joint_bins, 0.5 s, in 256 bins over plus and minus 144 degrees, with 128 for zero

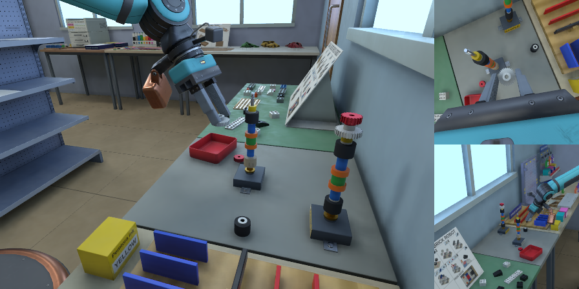R joints -43 -1 111 -31 54 -112, 585 367 176, 51 -9 -86, -17 -99 0, 37. Camera 725 -127 351, -26 87 -43, 96 28 -2

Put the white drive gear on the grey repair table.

131 129 137 126 115 126 76
